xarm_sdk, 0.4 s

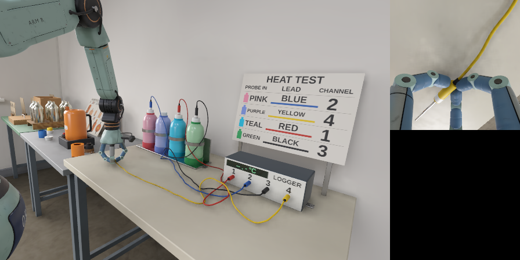R 368 334 11, 0 -1 -100, -99 -17 0, 8, tips 0 -16 132, 7 6 130, -8 7 130. Base. Camera 97 -516 345, 63 75 -20, 77 -64 6
arm.set_servo_cartesian([368.3, 334.2, 10.7, 180.0, -0.4, -80.3])
arm.set_gripper_position(49)
arm.move_thumb(0.0, -16.4, 132.0)
arm.move_index(7.4, 6.2, 130.4)
arm.move_middle(-7.8, 6.8, 130.3)
base.move(0.0, 0.0, 0.0)

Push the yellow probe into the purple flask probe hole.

arm.set_servo_cartesian([381.4, 338.7, 96.4, 183.7, -4.8, -71.5])
arm.set_gripper_position(0)
arm.move_thumb(0.0, -2.1, 124.1)
arm.move_index(-5.7, -3.6, 119.4)
arm.move_middle(4.8, -2.9, 119.3)
base.move(0.1, 0.0, 0.0)
